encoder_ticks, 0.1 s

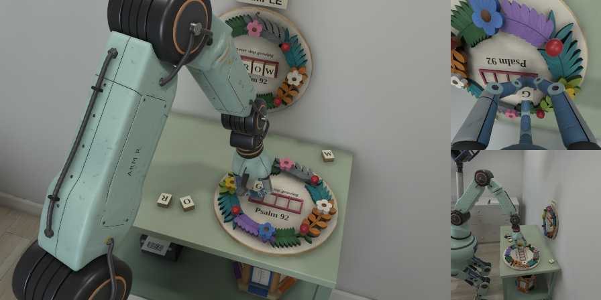R joints 17 23 117 -11 22 -66, 417 -168 50, 12 -16 -98, 51 86 -8, 24, tips 0 -8 146, 7 5 147, -37 21 147. Torso joints 231. Base. Camera -280 -272 812, 72 19 -67, 29 -96 4
2243,2305,3380,1920,2299,1292,24,0,-8,146,7,5,147,-37,21,147,231,0,0,2048

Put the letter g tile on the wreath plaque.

2244,2314,3382,1917,2293,1295,9,0,-6,145,5,6,146,-32,19,146,231,0,0,2048
